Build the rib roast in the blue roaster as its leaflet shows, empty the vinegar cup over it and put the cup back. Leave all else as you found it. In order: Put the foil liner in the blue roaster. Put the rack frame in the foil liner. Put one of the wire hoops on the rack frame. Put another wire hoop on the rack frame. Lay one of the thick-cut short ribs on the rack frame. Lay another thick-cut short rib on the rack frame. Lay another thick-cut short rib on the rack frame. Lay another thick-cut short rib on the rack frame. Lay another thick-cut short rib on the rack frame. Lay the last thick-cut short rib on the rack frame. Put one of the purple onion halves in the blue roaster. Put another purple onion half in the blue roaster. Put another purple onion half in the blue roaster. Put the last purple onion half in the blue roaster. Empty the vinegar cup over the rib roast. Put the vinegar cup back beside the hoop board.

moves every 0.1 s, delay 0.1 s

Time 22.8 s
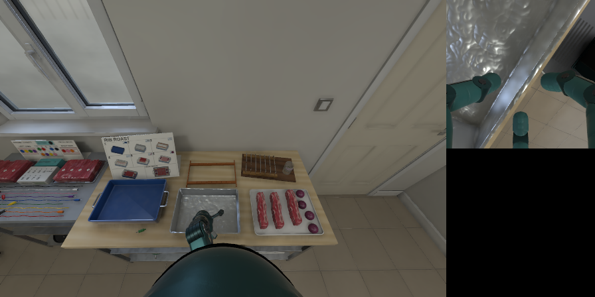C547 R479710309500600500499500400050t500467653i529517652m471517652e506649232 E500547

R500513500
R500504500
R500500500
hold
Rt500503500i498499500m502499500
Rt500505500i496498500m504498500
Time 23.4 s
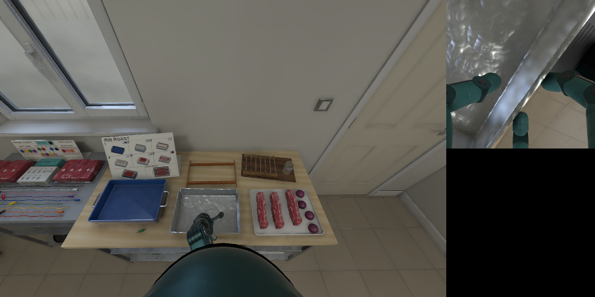C547 R479715309500600500499500400050t500467653i529517652m471517652e506649232 E500547

Rt500506500
Rt500505500i496498500m504498500
Rt500505500i496498500m504498500
Rt500505500i496498500m504498500
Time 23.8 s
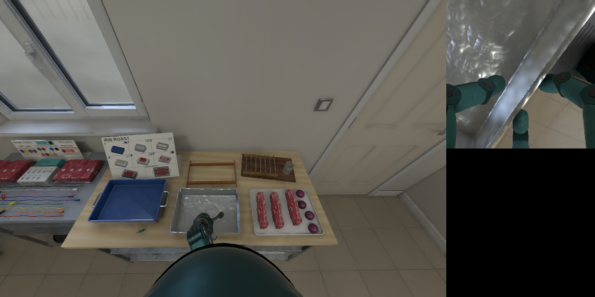C547 R479715309500600500499500400040t500473653i525515652m475515652e507649232 E500547

Rt500505500i496498500m504498500
Rt500505500i496498500m504498500
Rt500505500i496498500m504498500
Rt500505500i496498500m504498500
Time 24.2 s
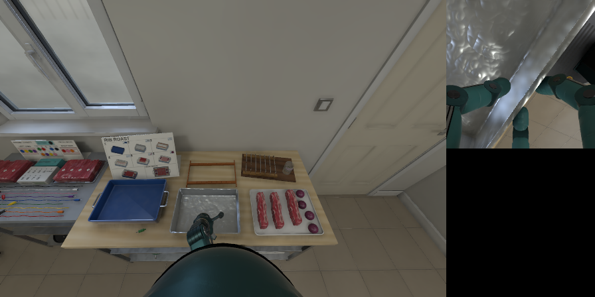C547 R479715309500600500499500400029t500479653i521512652m479512652e507649232 E500547

Rt500505500i496498500m504498500
Rt500505500i496498500m504498500
Rt500505500i496498500m504498500
Rt500505500i496498500m504498500
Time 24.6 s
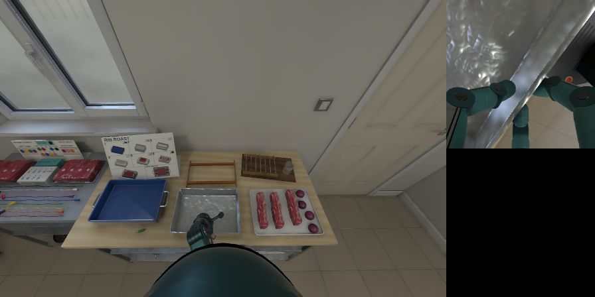C547 R479715309500600500499500400018t500485653i517510652m483510652e507649232 E500547

Rt500505500i496498500m504498500
Rt500506500i496498500m504498500
Rt500501499i496498500m504498500
Rt500500499i495497500m500500499
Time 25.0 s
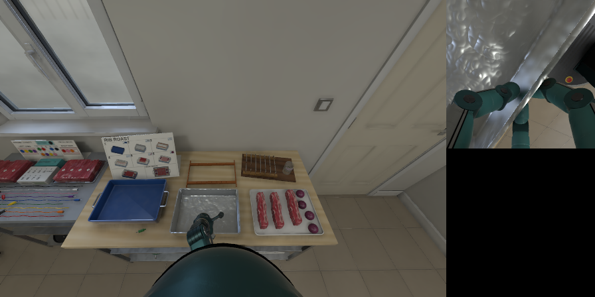C547 R479715309500600500499500400010t500490653i513508653m487508652e506649232 E500547

hold
Ri494497499m499500499
Ri494496499
Rt500502499i497498498
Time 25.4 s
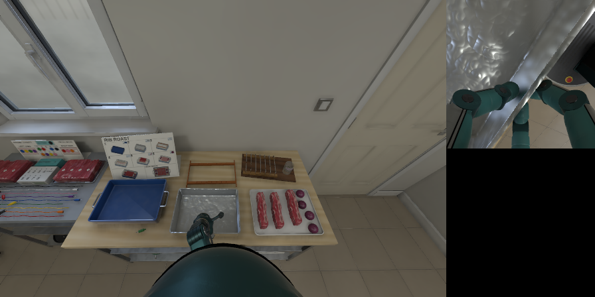C547 R479715309500600500499500400008t500489653i510506654m488507652e506649232 E500547

Rt500510495i488493492m510494495
Rt500518490i479488484m519489488
Rt500523486i474485479m524486483
Rm518489486
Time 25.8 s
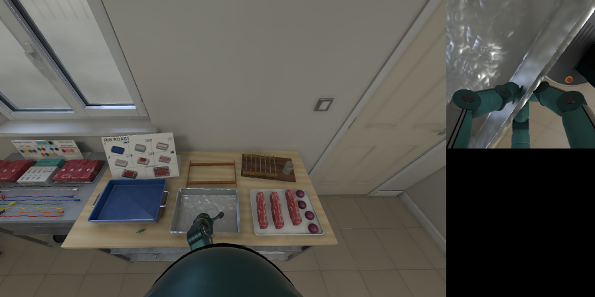C547 R479715309500600500499500400001t500490652i507504652m493504649e507649232 E500547

Ri476486481m517490487
Ri477486482m516490488
Ri477486482
R500499500
R500490500
R500481500i478485482
R500476500502500500500i478485482
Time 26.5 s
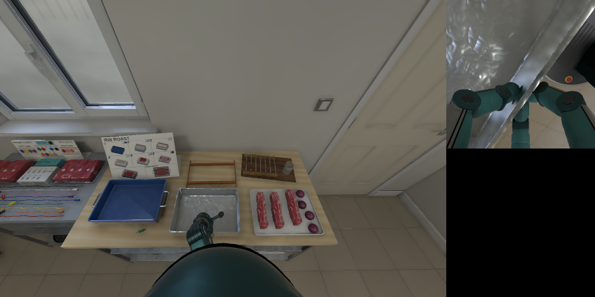C547 R479712309500600500499500400000t500490652i506503651m494504649e507649231 E500547

R500475500504500500500t500522487i477486481m518490486
R500476499505500500500
R499477499505500500500
R496473501
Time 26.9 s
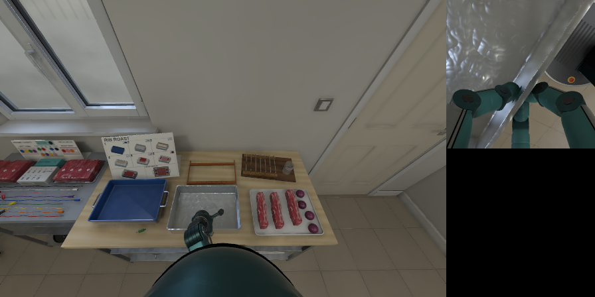C547 R479703309500600505499505400000t500490653i506503651m494504649e508649229 E500547

R490468504502500499500
R478465508501499499500
R468465510501499499500
R462466512501499498500
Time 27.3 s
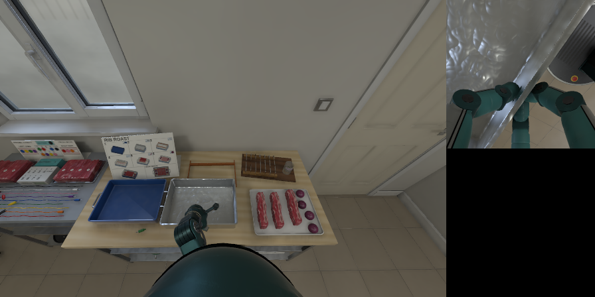C547 R472688311501600509500509400000t500490653i506503651m494504649e507650233 E500547

R461467512501499498500
R461467512501498499500
R461467511501498499500
R461466510502499499500
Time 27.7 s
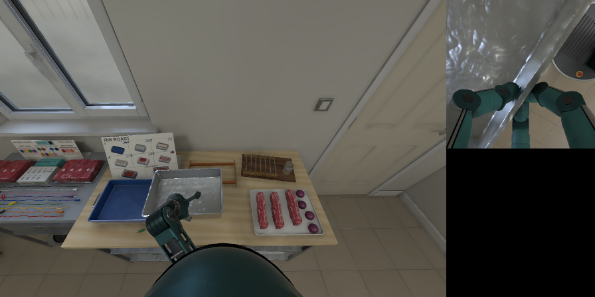C547 R456674316503599511502511401000t500489653i506503651m494504649e496650248 E500547

R461466510502499499500
R460467509
R460467509502499500500
R460467508
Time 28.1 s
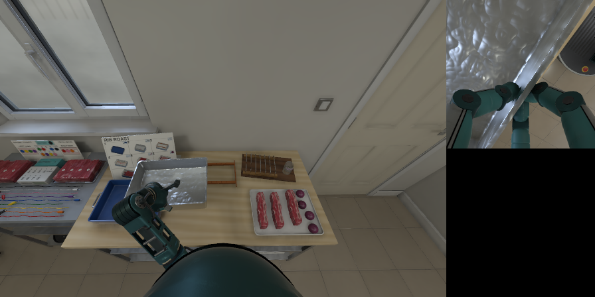C547 R441661320505599513504513401000t500489653i506503651m494504649e479646261 E500547

R460467507502500500500
R460467506502500500500
R461467506502499500500
R461466505503499501500
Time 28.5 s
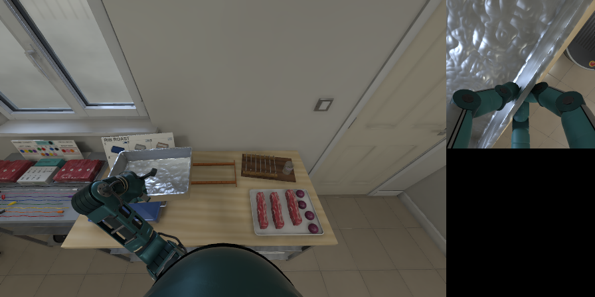C547 R424647323505599516504516401000t500489653i506503651m494504649e462637269 E500547

R460466504
R460466503502500501500
R460466503502500501500
R461466502503500502500
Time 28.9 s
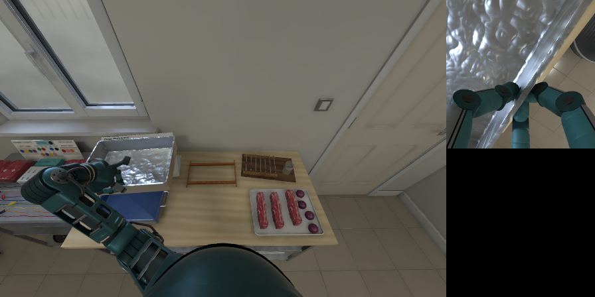C547 R404631325504598519505519402000t500489653i506503651m494504649e447624273 E500547

R461466501503500502500
R461465500502500502500
R462465500502501502500
R462465499502501503500
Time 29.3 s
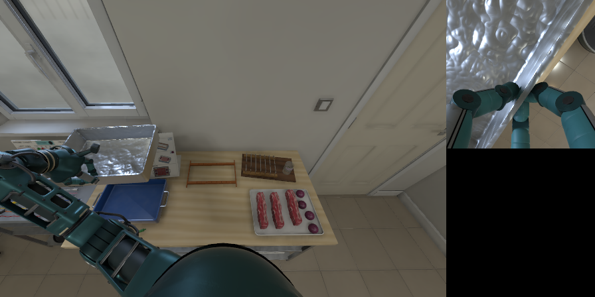C547 R387616326502598521504521402000t500489653i506503651m494504649e434608275 E500547

R464467499502500503500
R470472499502500502500
R478479499502500502500
R488488499
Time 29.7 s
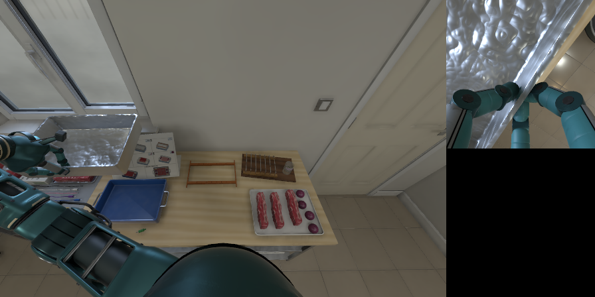C547 R373603325500597524502524403000t500489653i506503651m494504649e425590274 E500547

hold
hold
hold
hold
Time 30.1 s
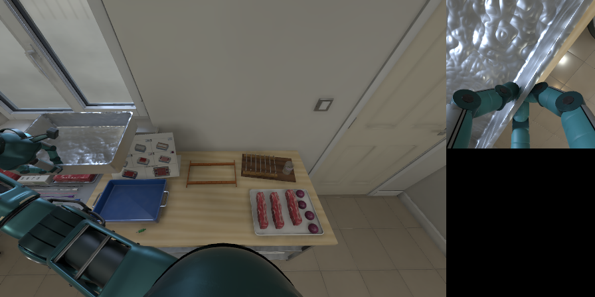C547 R371601325499597524502524403000t500489653i506503651m494504649e423585274 E500547

hold
R500501500
R500504500e500504500
R501508500e499508501
R501512500e499512500
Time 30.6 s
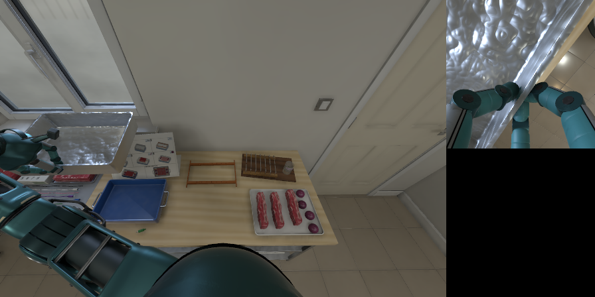C547 R371602325499597524502524403000t500489653i506503651m494504649e424586274 E500547

R500515500t500523486e500515500
R500518500e500517500
R500521500e500520500
R500521500e500521500
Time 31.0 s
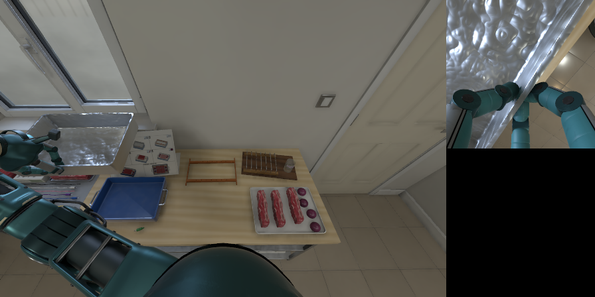C547 R371603325499597524502524403000t500489653i506503651m494504649e424585274 E500547

R501521500e500521500
R501517500e499518500
R500518500e499518500
R500519500e499519500
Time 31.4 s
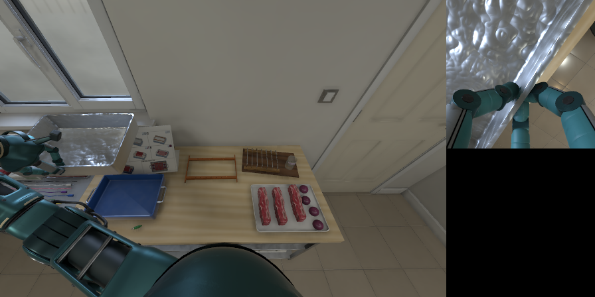C547 R371603325499597524502524403000t500489653i506503651m494504649e424587274 E500547

R500520500e499520499
R500520500e500520500
R500517500e499517500
R501516500e499517500
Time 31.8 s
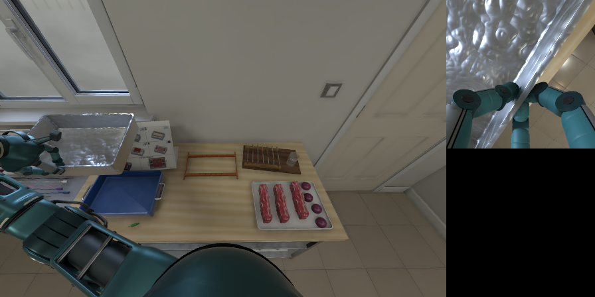C547 R371603325499597524502524403000t500489653i506503651m494504649e424586274 E500547

R501517499e499518500
R501519499e499519500
R500518500e500518500
R500517500e499517500
